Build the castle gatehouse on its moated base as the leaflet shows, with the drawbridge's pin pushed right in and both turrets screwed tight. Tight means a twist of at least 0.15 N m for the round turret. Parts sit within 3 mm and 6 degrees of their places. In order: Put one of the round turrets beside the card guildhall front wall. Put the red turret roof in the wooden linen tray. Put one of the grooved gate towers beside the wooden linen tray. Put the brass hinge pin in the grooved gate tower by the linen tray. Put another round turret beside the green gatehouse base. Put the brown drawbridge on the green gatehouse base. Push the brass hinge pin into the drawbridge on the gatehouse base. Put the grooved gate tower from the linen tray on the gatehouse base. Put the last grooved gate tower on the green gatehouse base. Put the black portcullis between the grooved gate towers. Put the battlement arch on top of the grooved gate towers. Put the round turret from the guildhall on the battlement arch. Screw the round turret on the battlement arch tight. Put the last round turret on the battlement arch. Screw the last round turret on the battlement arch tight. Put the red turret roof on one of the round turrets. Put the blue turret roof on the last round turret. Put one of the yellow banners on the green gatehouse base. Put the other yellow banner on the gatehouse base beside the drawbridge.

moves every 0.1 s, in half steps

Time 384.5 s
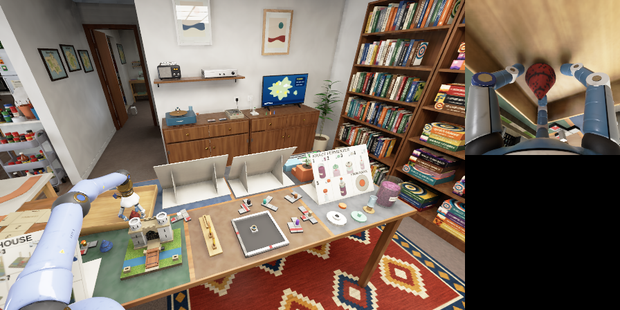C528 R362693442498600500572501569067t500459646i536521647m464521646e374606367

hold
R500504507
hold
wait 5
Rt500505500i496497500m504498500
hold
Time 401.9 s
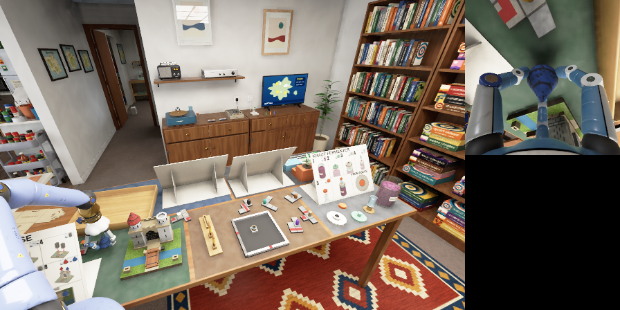C528 R349686397498600500568501574047t500468646i528516646m474515646e354571339

R502392503499490498500e505438441
R501390502499490498500e509442443
R502390503497490500500e516444445
R502392503497490500500
R501392504499490498500
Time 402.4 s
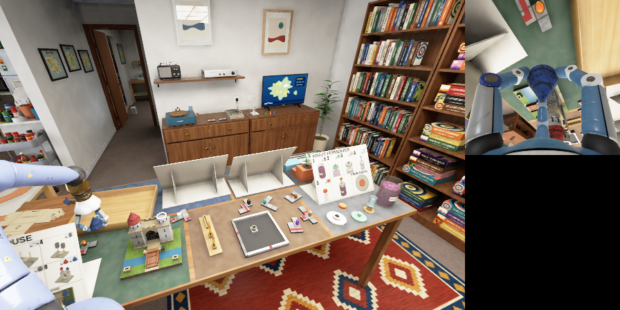C528 R349657397498600500560501580047t500468646i528516646m474515646e360556329

R501392504499490498500
R508396504499490498500
R515402506499490498500
R529420508497490500500
R547438512497490500500
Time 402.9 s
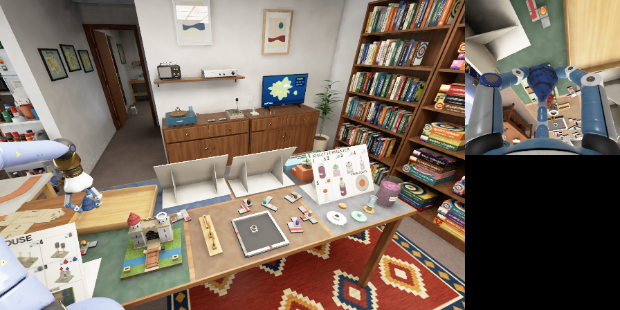C528 R352630397498600500553501585047t500468646i528516646m474515646e368547323

R572462516498490501500i490493497m510495497e525478484
R590480520500490500500e527480490
R601494521499490498500
R610500522499490498500
R612504523499490498500
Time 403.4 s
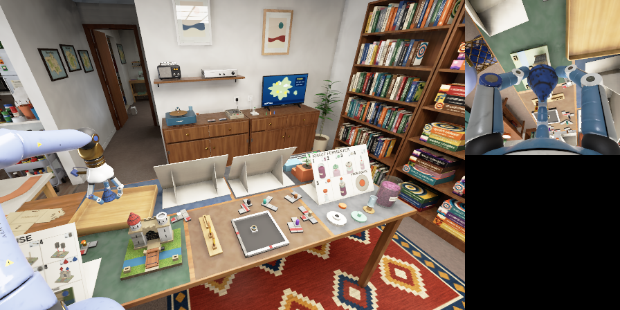C528 R375624401498600500545501590047t500468646i528516646m474515646e377544326

R611504521499490498500
R610504522500490500500
R610504522500490500500
R604510522499490498500e522496509
R593520520499490498500e514500509
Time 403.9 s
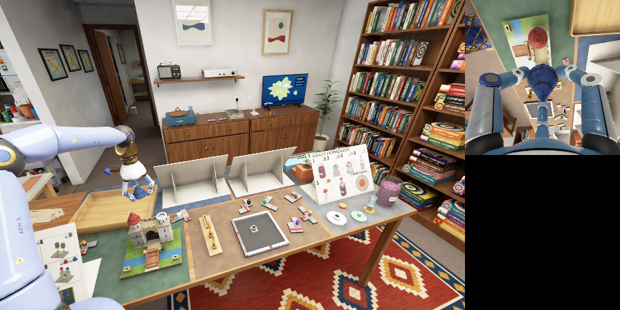C528 R403625406498600500536501593047t500468646i528516646m474515646e387544334

R573540517500490500500
R555562513502490499500
R531584511502490499500
R513598508500490497500
R504588505500492497500
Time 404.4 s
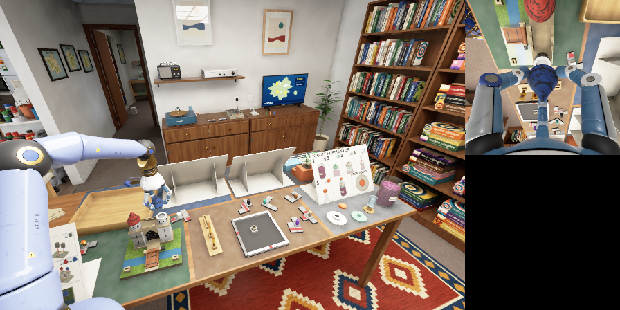C528 R415642408499600499527501596047t500468646i528516646m474515646e390550343

R501566504502494499500
R502536503
hold
hold
hold
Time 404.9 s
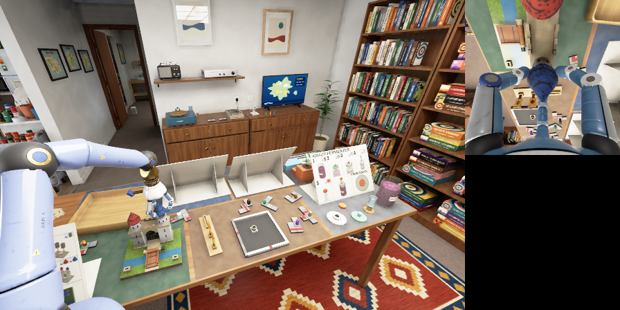C528 R415651408499600500525500597047t500468646i528516646m474515646e389552345

hold
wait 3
R504508505
R508512504500500503500
R508514504
R504512505
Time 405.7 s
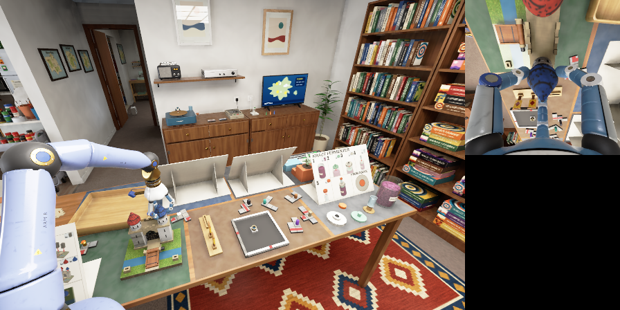C528 R416652408498600500525500597047t500468646i528516646m474515646e390552346

hold
hold
hold
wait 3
R504504502502500499500
R505506504
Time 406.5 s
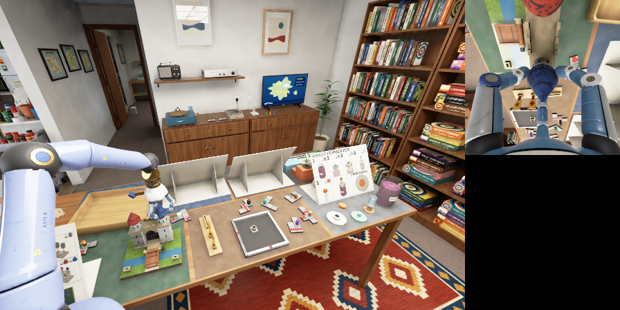C528 R416653408498600501525500597047t500468646i528516646m474515646e390552346

R504508505
R502510506
R501512504
R502512503
R502512503
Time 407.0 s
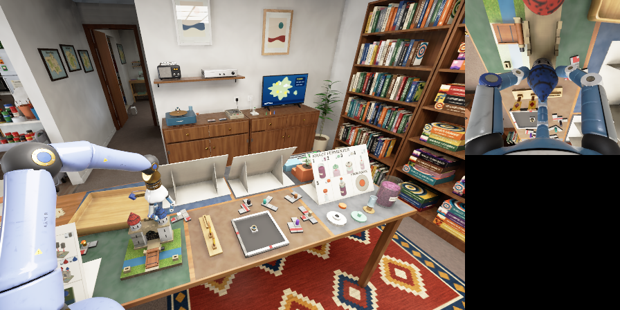C528 R416655408498600501525499597047t500468646i528516646m474515646e390553347

R501512504
Ri488493496m508494497
hold
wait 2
R504504505
hold
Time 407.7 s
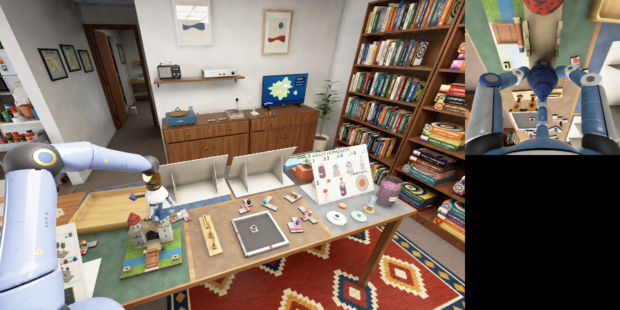C528 R416656408498600501525499597047t500468646i528516646m474515646e390553347

hold
Rt500506498i492495497m507496498
Rt500502499i497498499m502499499
Rt500499500i501500500m499500500
Rt500499500i501501500m499501500
Rt500498500i501501500m498501500
Rt500498500i502501500m498501500
Rt500494500i505503500m494503500
Rt500495500i505503500m494503500
Rm495503500
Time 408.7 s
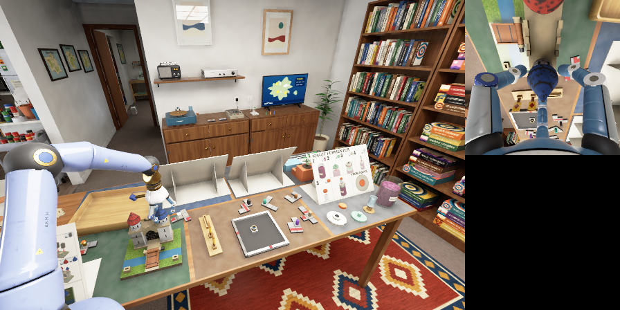C528 R417656408498600501525499597059t500461646i533519647m468518646e390553347

Ri501501500
hold
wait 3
R501500504
R501486504
R501470504e483474465
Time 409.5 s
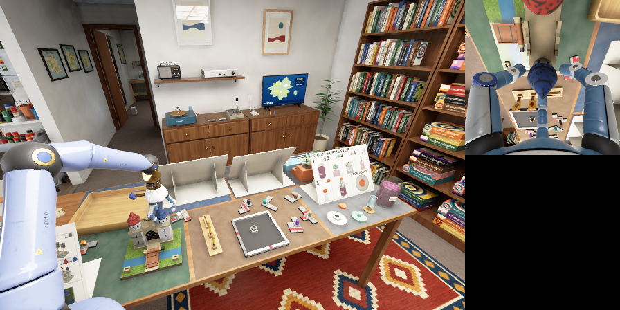C528 R416653408498600501525499597063t500460646i535520647m466520646e390553347

R502460503e484472462
R502460503
R504460505
R504462505
R501478504
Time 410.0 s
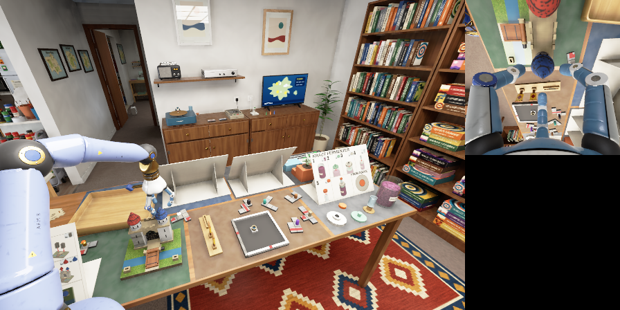C528 R417642408498600501525499597063t500460646i535520647m466520646e390549343

R501494504
hold
hold
R526508505503530500500t500502500i497499500m502499500
R551512504505558504500t500508500i493496500m507496500
R564514505508572507500t500511500i489494500m510494500
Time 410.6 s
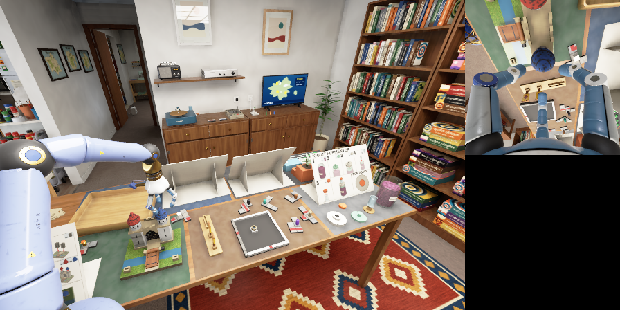C528 R421643408498600503544498590059t500463646i532519647m468519646e391550343

R564514505508572507500t500505501i496498500m504498501
R562514503508572507500t500503499i494497498m505497499
R562514503506572508500t500501500i498499500m501499500e501496494
R565514503506572511500t500502499i498498499m503499499e502498496
R564514505506572511500t500507499i493496498m508496498e503498498
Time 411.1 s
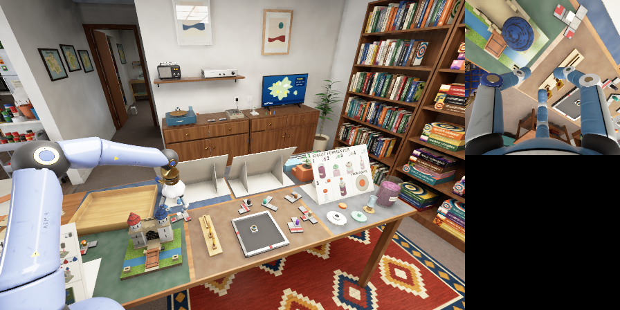C528 R437646408494599511590500544042t500470646i525514646m475515646e396553348

R564512505507572512500t500501501i499499501m501500501e508496497
R562514503505572514500t500501500i499499500m501499500
R561516504504572515500t500505499i493496498m507496498
R556518505504570515500t500501500i501501500m499500500
R551518504504570515500m498501501
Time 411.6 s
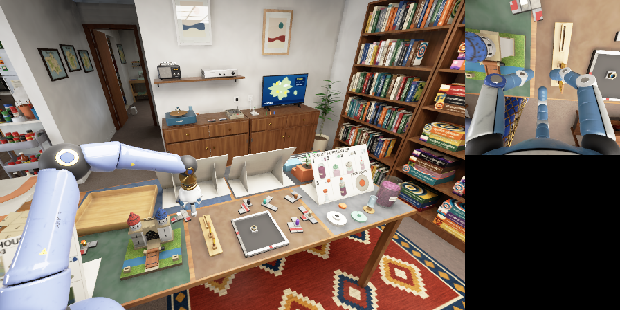C528 R453649408491598519597513481029t500476645i519511645m481511645e403557354

R547522502503570518500t500497501
R548532504503570520500
R551544504503570520500e511512512
R544552505501570522500
R531554504501566522500i500500501
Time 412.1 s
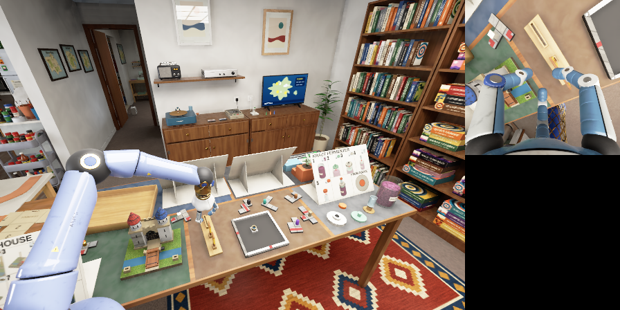C528 R465658408488595527563529428038t500473646i523513646m477513647e410565360

R522548503500554517500
R517536502501540512500
R511522504500522507500
hold
hold
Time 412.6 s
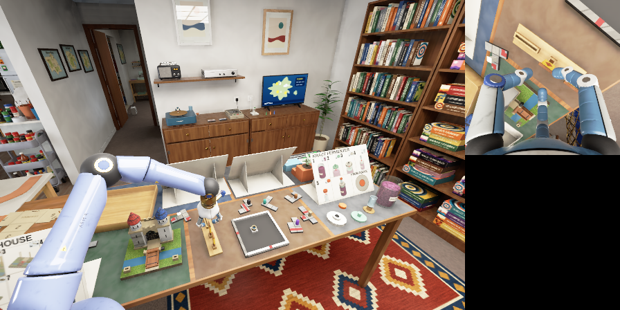C528 R468665409486594532534534413038t500473646i523514647m477514647e414569363

R502502503
hold
hold
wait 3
R506524511
R509546518502502499500
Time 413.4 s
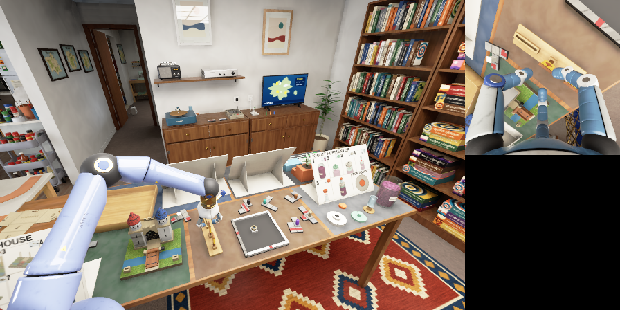C528 R468666409487594532535534413038t500473646i523513647m477514647e415570363

R510552520
R506544515502502499500e489508506
R504536509
R502528509
R502516506
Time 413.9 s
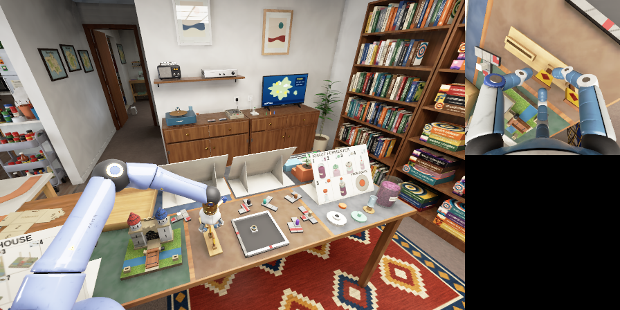C528 R469677411488594533533535412038t500473646i523513647m477514647e416576367

hold
hold
hold
hold
hold
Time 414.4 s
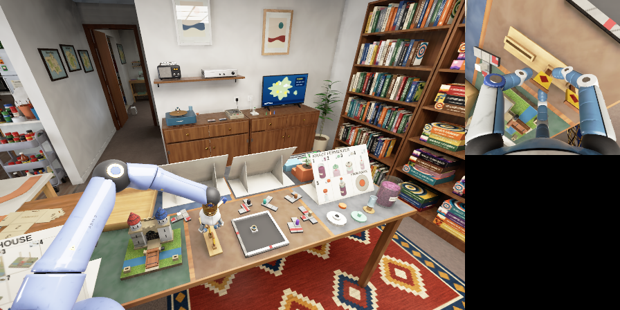C528 R469677411488594533533535413038t500473646i523513647m477514647e416577367

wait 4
Rt500492500i497498501m504498501
hold
Rt500491500i496498501
Rt500491500i496498501m504498501
Rm504498500
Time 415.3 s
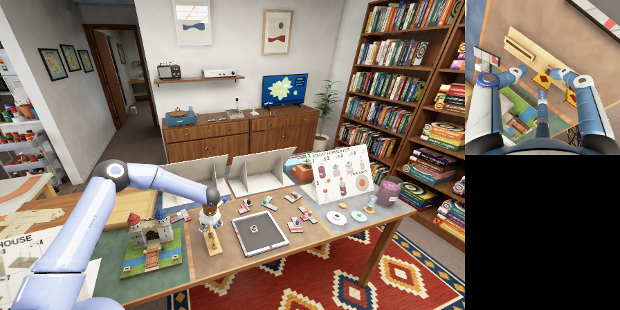C528 R469677411488594533533535413039t500463646i520512648m480512648e416576367

Ri496498500m504498500
Ri496498500m503498500
Ri496498500m503498500
Ri496497500m503498500
Ri495497499m504498500
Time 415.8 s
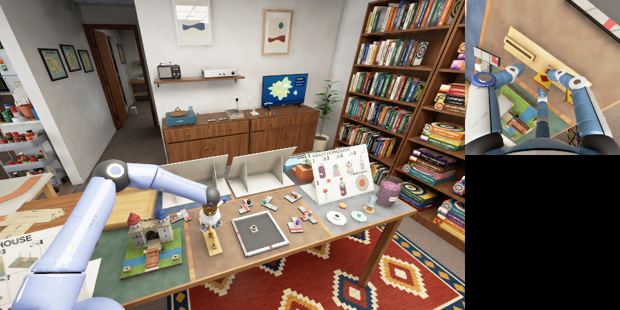C528 R469677411488594533533535413034t500459646i515509649m485509648e416576367

Ri495497499m504498500
Ri494497498m504497499
Ri495497499m505497499
Ri497498499m505497499
Ri496498498
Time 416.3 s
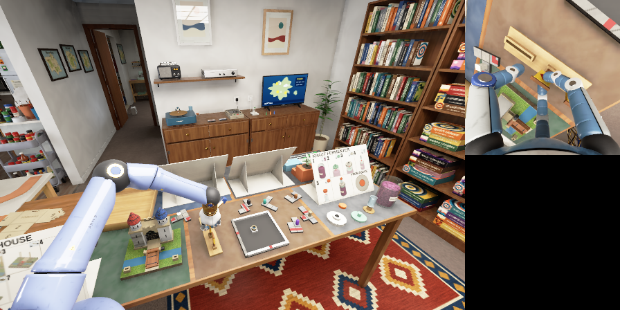C528 R469677411488594533533535413026t500459646i509505648m490506648e416576367

Ri494497497m506497498
Ri492497496m508497496
Ri491498496m509497495
Ri490500496m510499496
R504502505m510500495
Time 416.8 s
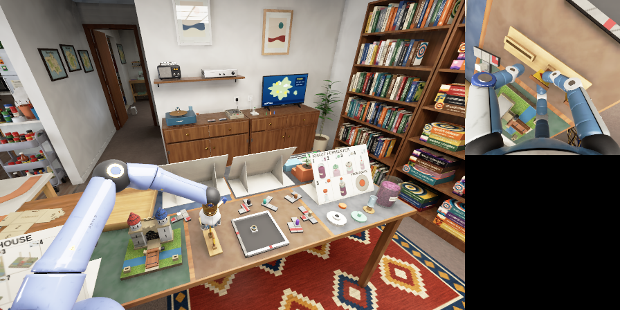C528 R469677411488594533533535413024t500459646i509503647m491504647e416577367

R504492505
R504478505
R500468503500498500500
R496464498498494501500
R476456478496480498500
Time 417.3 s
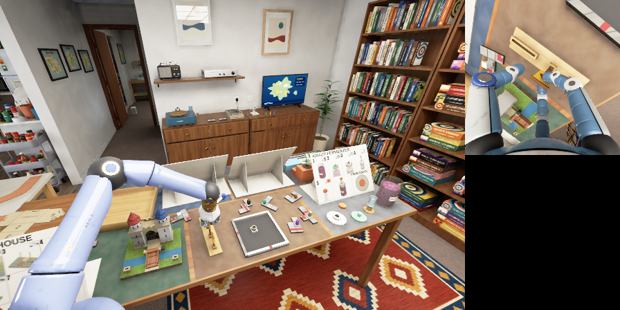C528 R468671411487594533535535413024t500459646i508504647m491505647e415573365

R453450458494464495500
R438460444494454495500e441426449
R435478441495452496500e444436449
R428492441493452498500
R420498440493452498500
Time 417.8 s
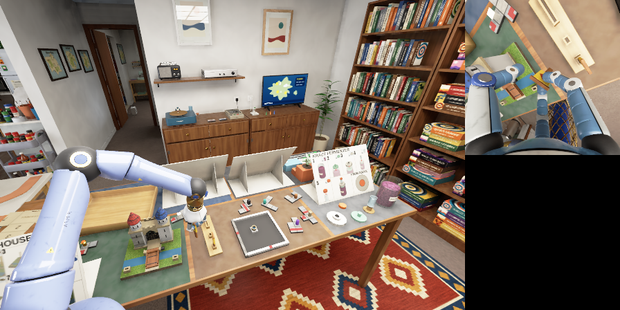C528 R453662397482595523566530431024t500459646i508504647m491505647e405559356

R412502444494450499500
R411506452496450501500
R409508459494452502500
R405510461494452502500e452462443
R402512464495452504500e455464444
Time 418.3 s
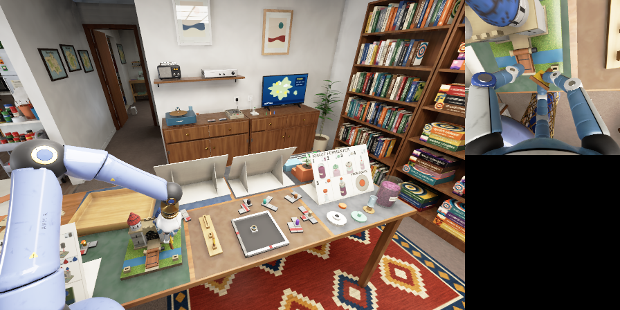C528 R429662383475596511589527464024t500459646i508504647m491505647e396550345

R402512466498450504500e461464442
R405512467499450506500e469466443
R407512467499452508500e472472446
R406516468499452508500
R405520471500454507500
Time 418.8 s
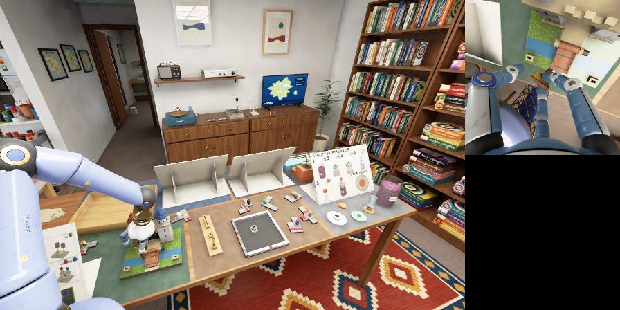C528 R403665372469595498595531506024t500459646i508504647m491505647e388546337

R419522479502462509500
R442524486500472507500
R471518495499484506500
R490510500
hold
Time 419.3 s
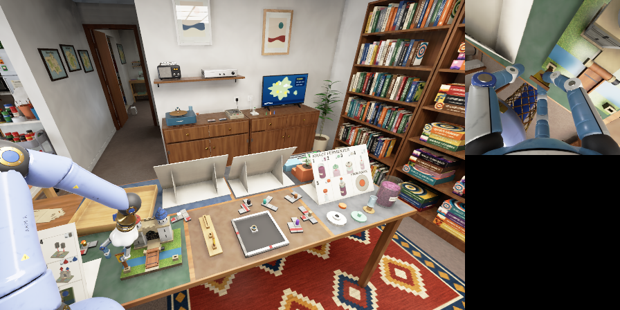C528 R389668368466594492590535526024t500459646i508504647m491505647e385546336

hold
hold
hold
hold
R502504506500504503500
R500506507498508504500
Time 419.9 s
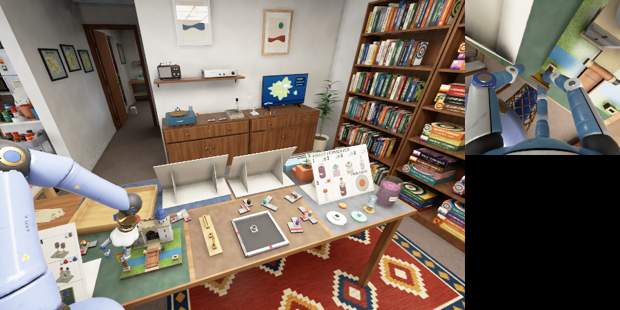C528 R389668368464593492590536524024t500459646i508504647m491505647e385546336

R502508506498506504500
R501508504500504503500
R501508504
hold
hold
hold
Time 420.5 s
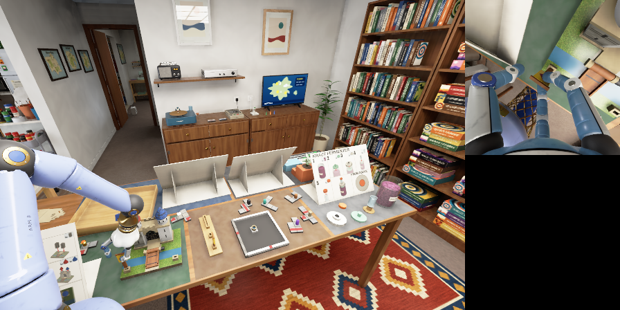C528 R389669368463593493590538522024t500459646i508504647m491505647e386547337

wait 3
R504504502
R504508502500498500500
R502510503
R502512503
R502514503
